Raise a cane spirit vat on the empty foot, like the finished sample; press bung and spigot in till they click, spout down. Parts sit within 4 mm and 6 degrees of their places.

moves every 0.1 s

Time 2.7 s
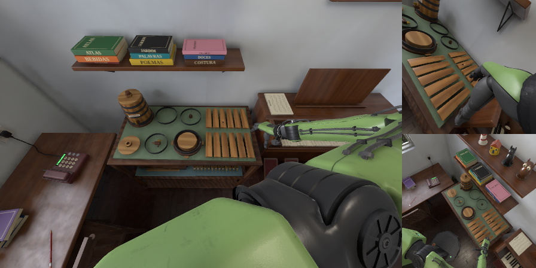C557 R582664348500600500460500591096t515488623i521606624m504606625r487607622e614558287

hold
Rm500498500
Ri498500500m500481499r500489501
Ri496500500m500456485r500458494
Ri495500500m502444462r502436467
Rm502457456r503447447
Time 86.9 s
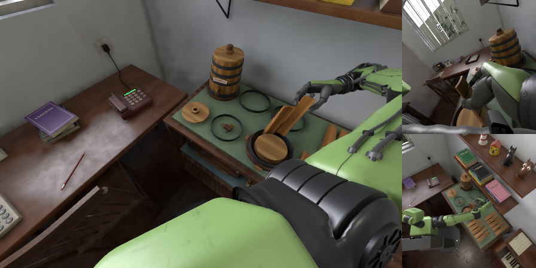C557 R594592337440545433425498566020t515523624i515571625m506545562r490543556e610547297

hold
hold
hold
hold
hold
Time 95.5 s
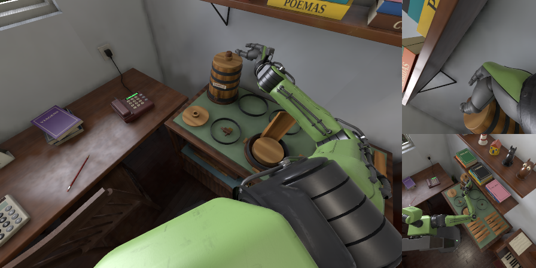C557 R546573403432508573573499569034t515513624i515580625m506544574r490540565e601588293

R500479500e500479500
R500487500e499485499
hold
hold
R500499500
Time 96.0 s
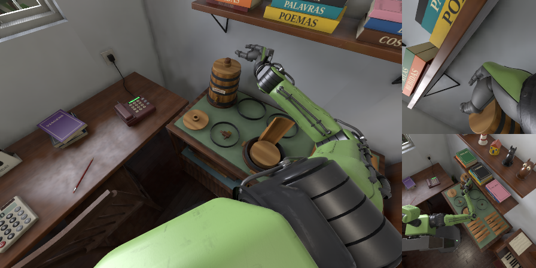C557 R546574403432509573573500569034t515513624i515580625m506544574r490540565e601588293

hold
hold
R499500500 B498500503
B491500514
B482499530
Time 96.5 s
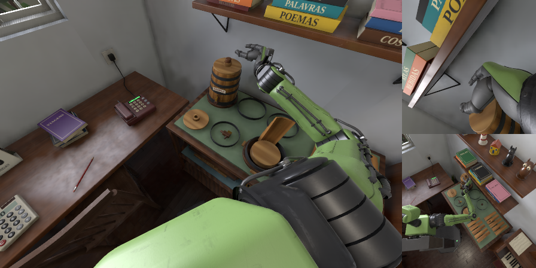C557 R546574403432509572573500569034t515513624i515580625m506544574r490540565e601588292

B476499542
R498498497 B478499540
B488499524
R500501503 B497500502
B500500477
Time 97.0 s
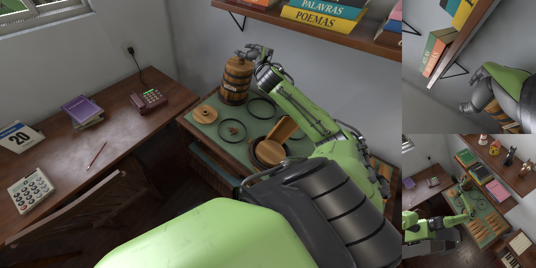C557 R546574403432508573573499569034t515513624i515580625m506544574r490540565e601589293

R502501501 B500500457
R504498497500500500500 B500500443
B500500436
B500500436
R499500501 B501500443
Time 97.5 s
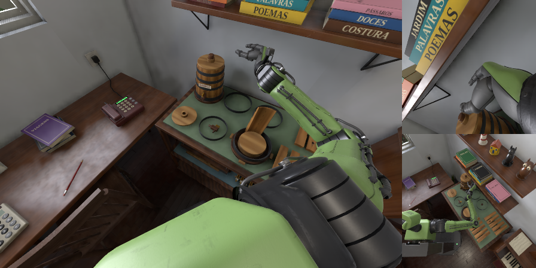C557 R547574403432509573573499568034t515513624i515580625m506544574r490540565e601588293

B501500454
B500500469
R498500499 B500500487
R497500500
hold
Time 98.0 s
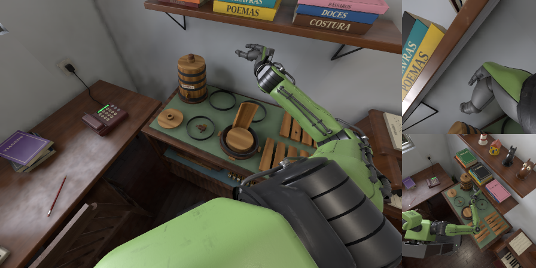C557 R546574403432509573573499569034t515513624i515580625m506544574r490540565e601588293

hold
hold
hold
R504502501499503500500
R509506504497506500500
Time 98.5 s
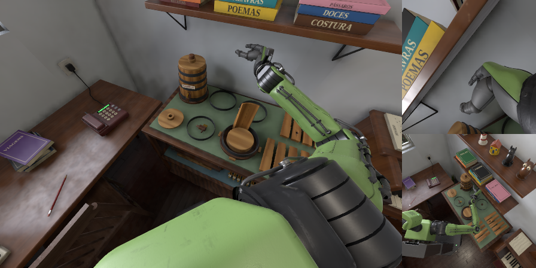C557 R547574404433509574574500567034t515513624i515580625m506544574r490540565e601589293

R515510505495509500500
R521513507494512500500
R527516508492515499500
R531520508491516498500
R533522508490516497500
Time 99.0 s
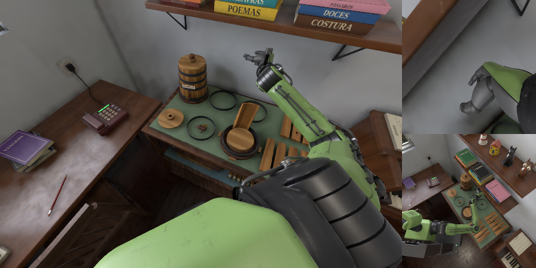C557 R561583408452520585588506548034t515513624i515580625m506544574r490540565e598592294

R535522507489515496500
R536523506489514495500
R537524504488514495500
R538525502487514495500
R538525501487513495500
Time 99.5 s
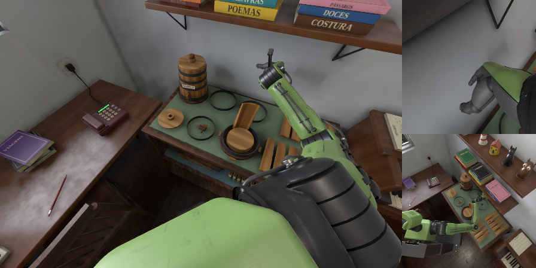C557 R582597411479543588598505520034t515513624i515580625m506544574r490540565e594594297

R538526499487513496500
R538526496486513497500
R536527493486512497500
R535528491486512498500
R534528489485512499500
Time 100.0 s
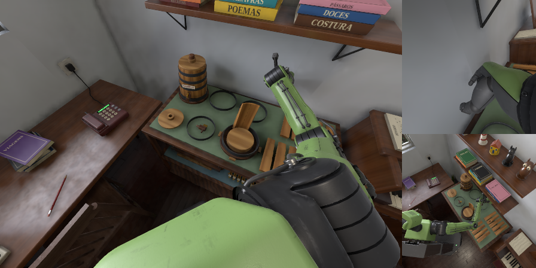C557 R603614408501565576600502496034t515513624i515580625m506544574r490540565e590595300

R532527487485512500500
R530527484485511500500
R528528482485511501500
R526527480485511502500
R524526477485511503500
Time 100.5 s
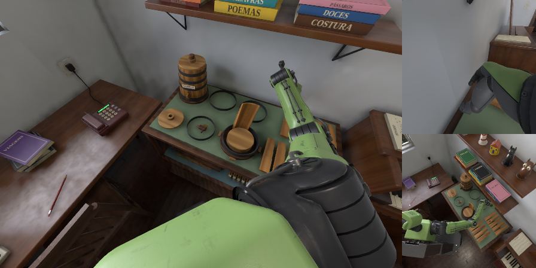C557 R619630398513584552597500475034t515513624i515580625m506544574r490540565e586595305

R522526475485512503500
R519526473485511504500
R515523474487510504500
R511520475488509504500
R508515479491507503500
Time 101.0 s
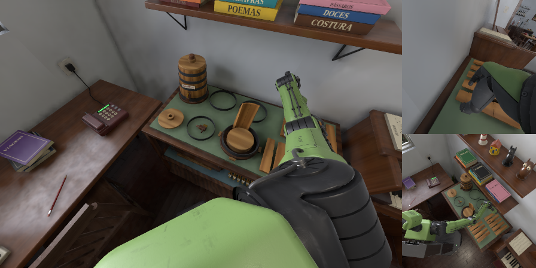C557 R629644384514596526590498457034t515513624i515580625m506544574r490540565e582593310

R505510485494505502500
R502505492496503501500
R500501497
R500500499500500500500
hold
R500499500
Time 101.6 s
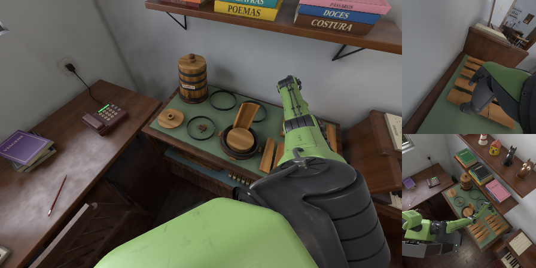C557 R630647379513597519588498453034t515513624i515580625m506544574r490540565e582592310

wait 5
R501500499
hold
hold
hold
R500502500499500502500t500502500i500498500
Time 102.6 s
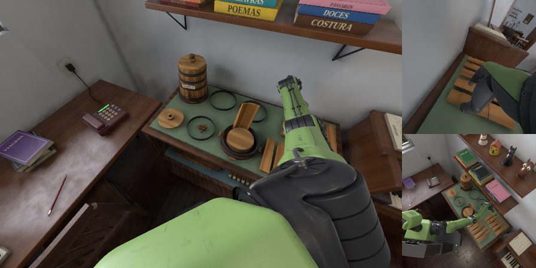C557 R631647379513597519588498453034t515513624i515580625m506544574r490540565e582592310

R500506500498500503500t501508500i501493500m500500499r500500499
R498511501500499502500t500502500i500498500m500499500r500500501
R498515502502499501500t501508499i501492499m500500499r500500499
R499515501503499500500t499500500i499500500m500500501r500500501
R499513500503500499500
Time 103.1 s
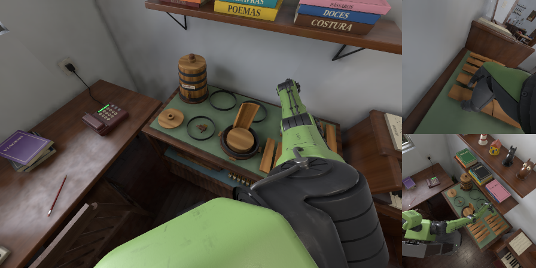C557 R630653380510597521589501454023t516520624i516573625m506544574r490540565e580592312

R499511499503500498500
R500508499i500501500
R500504500501500499500t500499500
R500502500
R500502500500500500500i500501500
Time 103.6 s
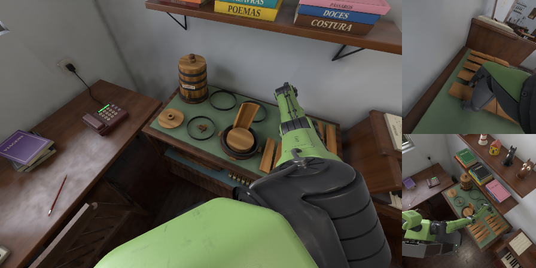C557 R630657380512596524589501454026t515518624i515575625m506544575r490540566e580595310

hold
Rt500503500i500497500
Rt500504500i500496500
hold
Rt500504500i500495500
Rt500501500i500498500
Rt501503500i501496500m500500498r500501498
Ri501496499m500500497r500500497
Rt500504499i501495499m500500497
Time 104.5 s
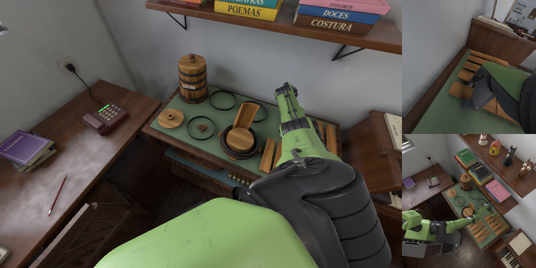C557 R630656380512596524589500454023t515521624i515574625m506544573r490541564e580595310

Rm500500497r500500497
hold
Rm500500497r500501498
R500501500
R500498500e500496500
R500491500e499490501
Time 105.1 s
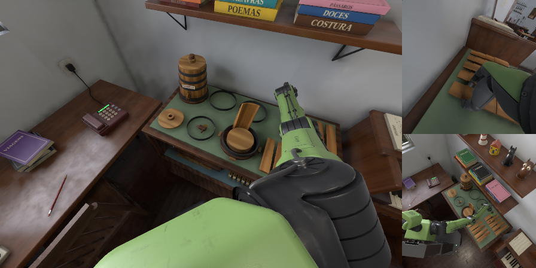C557 R630657380512596524589501454022t515521624i515573625m506544568r490541561e580595310

R500483500e500483501
R500476499e501479500
R500471499e501477500
R500473499e501477500
R500477500e500478500
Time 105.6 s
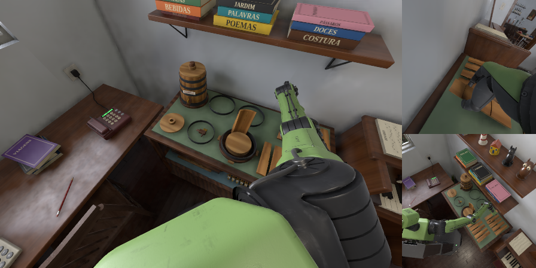C557 R630655380512596524589500454022t515521624i515573625m506544568r490541561e580594310

R499478500e500478500
R499478499e500478500
R500477499e500478500
R500477499e500478500
R500478500e500478500
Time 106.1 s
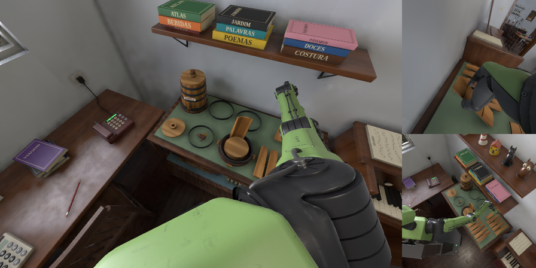C557 R630655380512596524589500454022t515521624i515573625m506544568r490541561e580594310

R499480499t501504500i500496500e499479500
R499484499e498479501
R500490500e499487501
hold
hold
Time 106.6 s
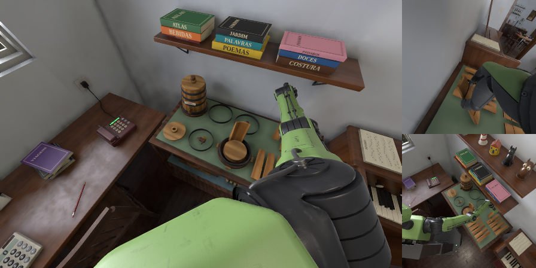C557 R630657380512596524589501454022t515521624i515573625m506544568r490541561e580595310

hold
hold
hold
Rt500506499i500495499
Rt501511498i501489498m500500499r500500499
R500497499499501500500t501517496i502483496m500501498r500501498
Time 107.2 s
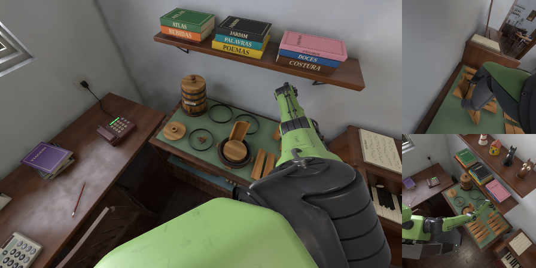C557 R630657380512596524589501454021t515522624i515572625m506544568r490541561e580594310

R500493498498502501500m500500497r500501497
R501487499498502501500t501518496i502483496m500500497
R501483500498502500500m500500497r500501497
R498483502498499499500
R495486502498496498500m500501498
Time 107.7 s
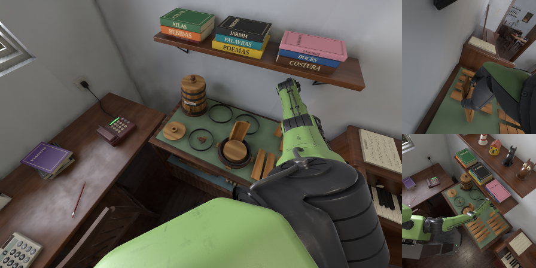C557 R630650379512597520588499452020t515523624i515572625m506544564r490543557e581592311

R495491501499496498500
R497495501
R498497501500499500500
hold
hold
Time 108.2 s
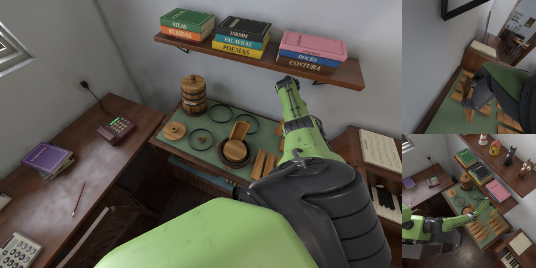C557 R629648380513597520590497456020t515523624i515572625m506545563r490543556e582593310

R500500499
hold
hold
hold
hold
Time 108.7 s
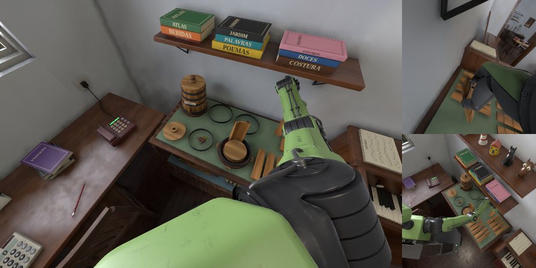C557 R629648380513597520589497455020t515523624i515572625m506545563r490543556e582593310

hold
R499498504502497499500
R499496510504494498500
R498494515506492498500
R496493520508489497500
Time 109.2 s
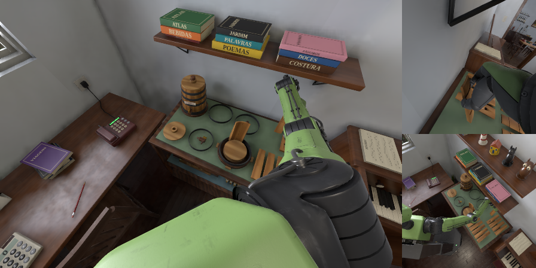C557 R628646384513596526593497462020t515523624i515572625m506545563r490543556e583594308

R492493523509486496500
R489492524510485496500
R486493523510485497500
R483494522509484497500
R480495520509483497500
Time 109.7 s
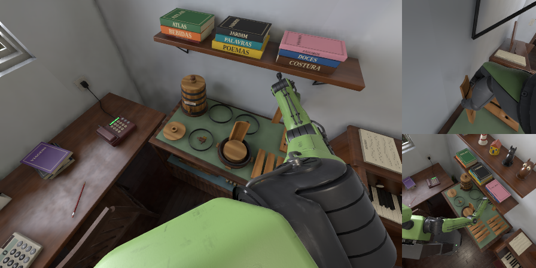C557 R622643397509589545599495489020t515523624i515572625m506545563r490543556e585597304

R477495518508483497500
R474496515508483498500
R471497513508483498500
R468497510508483499500
R465497509508483499500
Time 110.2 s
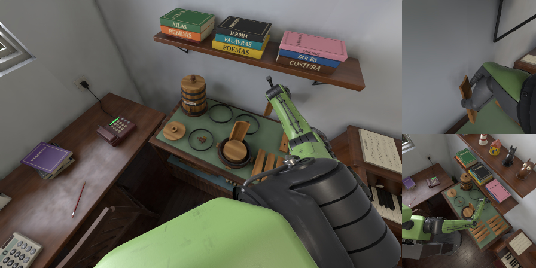C557 R607640406496580559597490520020t515523624i515572625m506545563r490543556e587601298

R464496507508483500500
R463494506509483501500
R463491504509483501500
R464490502509484501500
R466489500508485502500
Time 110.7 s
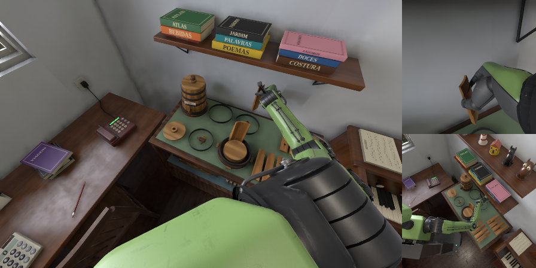C557 R586636409476570567586484548020t515523624i515571625m506545563r490543556e590603292

R469490498508486502500
R474491497506488502500
R478492496505490501500
R483494497504492501500
R488496497503494501500
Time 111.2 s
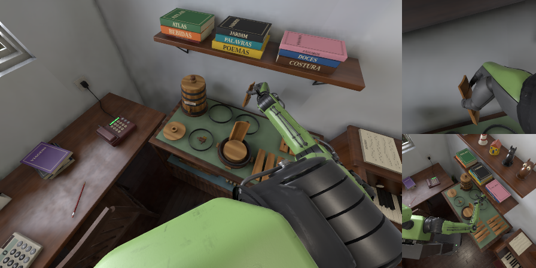C557 R572630408460561568575480563020t515523624i515571625m506545563r490543556e592604288

R493498498
R497498499501498501500t500517496
hold
hold
hold
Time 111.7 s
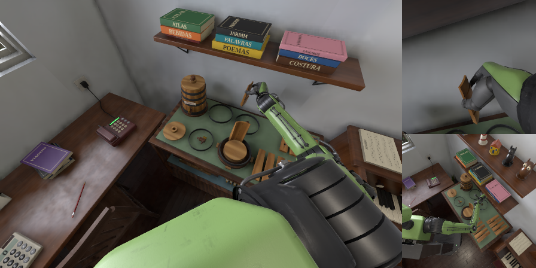C557 R570630408457559568573479565020t514523624i515572625m506545563r490543556e592603288

hold
hold
hold
R499497499
R499491499e500491500
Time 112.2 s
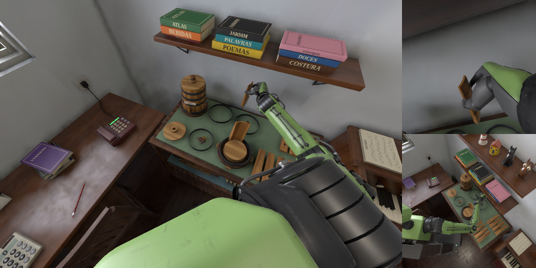C557 R570629407457559568573479565020t514523624i515572625m506545563r490543556e593603287

R500483500e499482500
R500476500e499477501
R499473500e501477501
R500473500e501476501
R500477500e500478500
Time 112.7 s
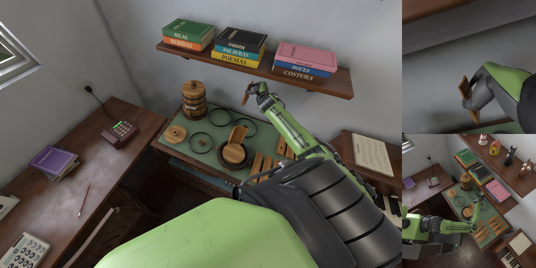C557 R570629407457559568573479565020t514523624i515572625m506545563r490543556e593603288

R500484500e498481500
R500492500
hold
hold
hold
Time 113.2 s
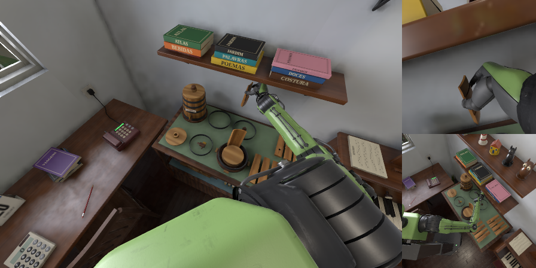C557 R570630407457559568573480565020t514523624i515572625m506545563r490543556e592604287

Rt503517496
R499498499
R495497498501498500500
R490495496502495500500
R484494493504491501500
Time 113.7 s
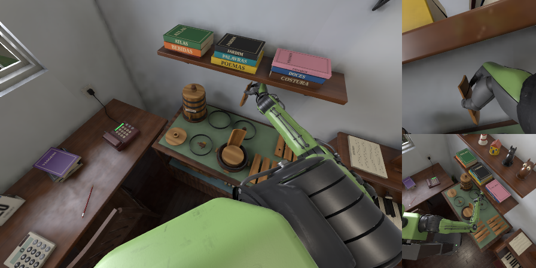C557 R568629407454558567571478567020t515523624i515571625m506545563r490543556e593603287

R480493489505488502500
R480496483505486502500
R483501477504483501500
R491509471502482500500
R501517468499482498500
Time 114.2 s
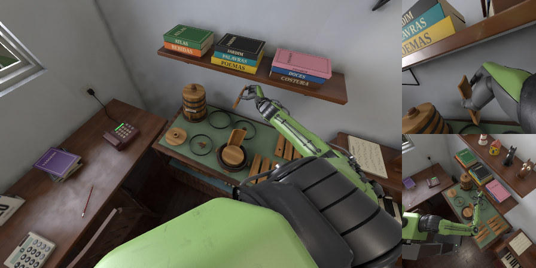C557 R558629396436553556550474582020t515523624i515571625m506545563r490543556e601598281

R510524466497484495500
R517529466496486493500
R522530466495487492500
R525529465494488492500
R525527464493489493500
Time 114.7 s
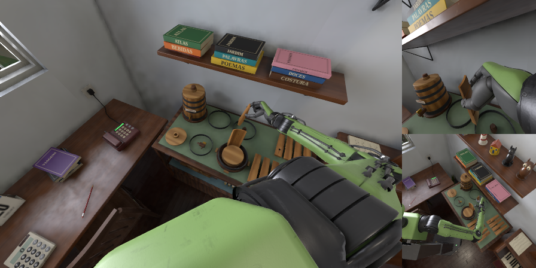C557 R567645376431565533523477595020t515523624i515571625m506545563r490543556e610588275

R525524463493489495500
R522520461492489498500
R517516458491488500500
R510510459490489503500
R505505462490490506500t500517496
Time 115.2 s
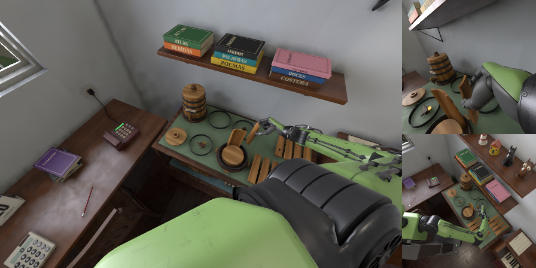C557 R578656354428569507502492600020t515523624i515571625m506545563r490543556e614579272

R501501468492492506500
R500499474493493506500
R500499484496495503500
R500501493500497500500
R498501498
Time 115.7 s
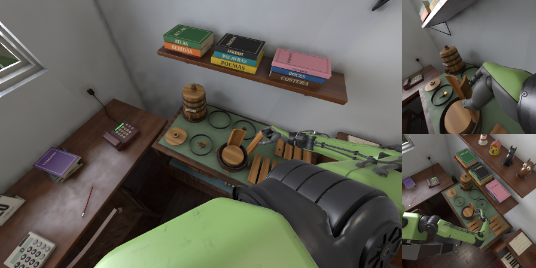C557 R578656342423564493491501600020t514523624i515572625m506545563r490543556e616576271

R497501499
R497500500
hold
hold
R500500500
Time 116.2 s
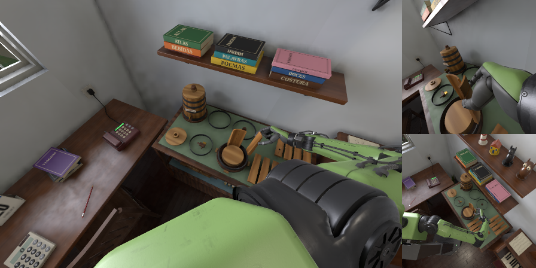C557 R577656341423564493491501600020t514523624i515572625m506545563r490543556e616576271

hold
Rt503517496
hold
hold
R498500500
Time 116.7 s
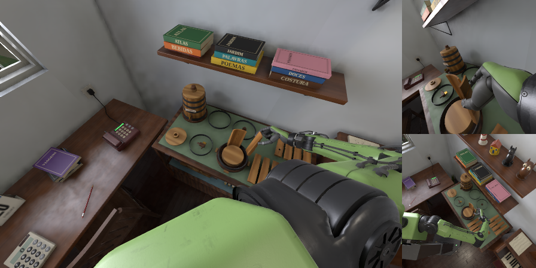C557 R577656341423564493491501600020t515523624i515571625m506545563r490543556e616576270

R496501499500500499500
R495501499
R494501499
R494501499
R495502498500501499500
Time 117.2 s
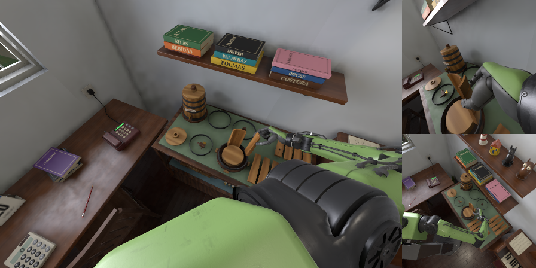C557 R575657341424565493491501600020t515523624i515571625m506545563r490543556e616576270

R497504499501501498500
R498505499501501497500
R497504499501501498500
R497504498501501498500
R497504498501501498500
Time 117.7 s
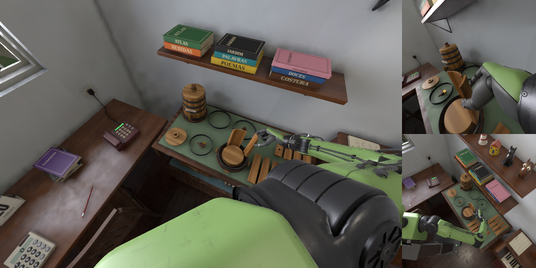C557 R573660340426568495493500600020t515523624i515571625m506545563r490543556e616577269

R497505499501502498500
R497505499501502498500
R497504499501501498500
R497504498501501498500
R497505498500502498500
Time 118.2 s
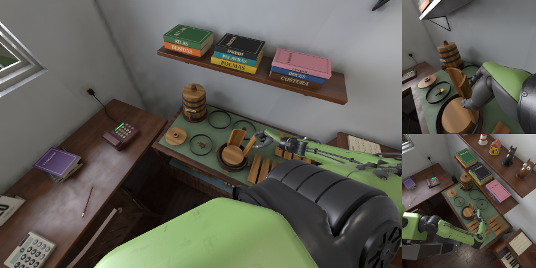C557 R572663340429570498496498600020t515523624i515571625m506545563r490543556e616579267

R498504498500502498500
hold
hold
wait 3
R499499501501500500500
R499499503
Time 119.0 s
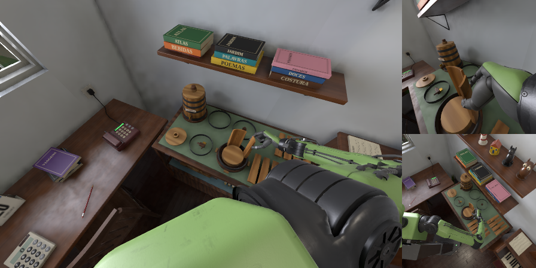C557 R571664340430572499497498600020t515523624i515571625m506545563r490543556e615580266

R499500502501501500500
hold
hold
hold
hold
R500500499
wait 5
